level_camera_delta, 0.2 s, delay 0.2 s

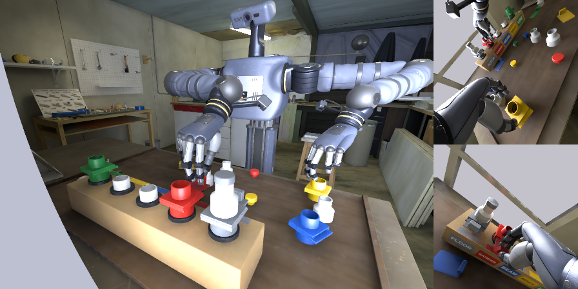R -34 184 377, -12 98 -16, -50 -20 -84, 7, tips 15 36 124, 25 57 126, 6 58 126, -10 43 56, -22 42 51. L 288 230 497, 0 100 0, 87 0 49, 57, tips 15 -10 124, 24 -83 126, 6 -82 126, -10 -40 66, -22 -39 59. Base. Camera 321, 0 29 96, 100 0 0

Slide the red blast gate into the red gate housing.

R495499492489499506493t502514495i497491497m500491496r500500500l500500500 L500500500500500500499t500499500i500500500m500500500r500500500l500499499 B500500500
